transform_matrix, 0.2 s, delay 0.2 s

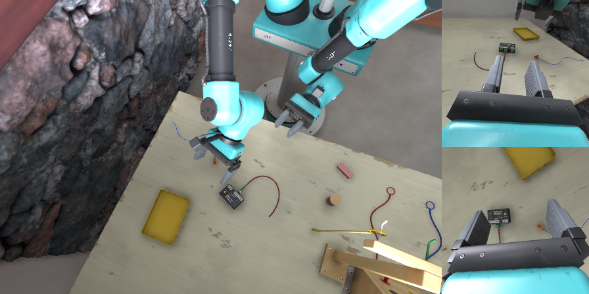R 794 -28 145, 70 -11 -71, -23 -97 -7, 94. L 581 93 118, 96 -28 -2, -28 -96 -8, 38. Camera 899 122 772, -25 -24 -94, -51 86 -8
right matrix: 0.679 -0.226 0.699 0.794 -0.211 -0.971 -0.109 -0.028 0.703 -0.073 -0.707 0.145; gripper: 0.094
left matrix: -0.005 -0.283 0.959 0.581 -0.079 -0.956 -0.282 0.093 0.997 -0.078 -0.018 0.118; gripper: 0.038

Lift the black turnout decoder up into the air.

right matrix: 0.715 -0.268 0.646 0.794 -0.205 -0.963 -0.173 0.045 0.668 -0.009 -0.744 0.116
left matrix: -0.077 -0.325 0.943 0.577 -0.019 -0.945 -0.327 0.073 0.997 -0.043 0.066 0.109
